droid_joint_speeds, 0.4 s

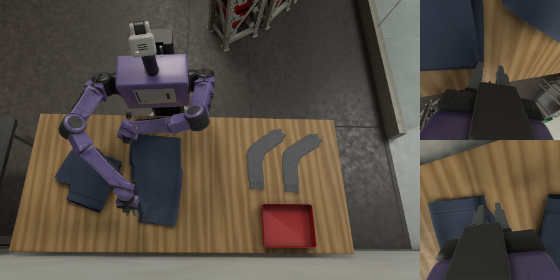R joints 115 21 51 77 -62 -66 78, 667 -143 896, 40 -5 -92, -13 -99 0, 24. L joints 118 -4 73 103 -43 -58 99, 285 -175 893, -12 -28 -95, -17 -94 29, 32. Torso joints 670. Base. Camera 792 181 2274, -32 6 -94, 7 100 4

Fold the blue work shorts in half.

[-0.23, -0.25, 0.14, -0.47, 0.25, -0.22, -0.14, 0.81, -0.02, 0.41, 0.07, 0.11, 0.15, -0.52, -0.56, 0.59, 0.001, 0.000, 0.000, 0.000]
